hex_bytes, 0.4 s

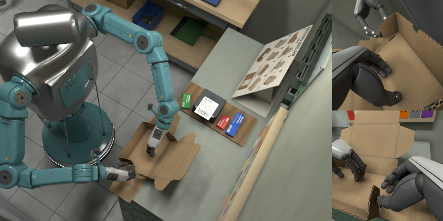R -57 1314 424, 35 71 61, 87 0 -49, 16, tips 14 32 124, 21 62 125, 4 63 125. L 51 1341 524, 4 100 -1, 40 -1 92, 44, tips 15 -17 124, 21 -76 125, 4 -76 125. Base. Camera 2209, 7 88 47, 100 -8 0

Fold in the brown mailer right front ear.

9417CF999800800800D47800800800800800800800800800800800800800800800710800800800800800800800800800800800800
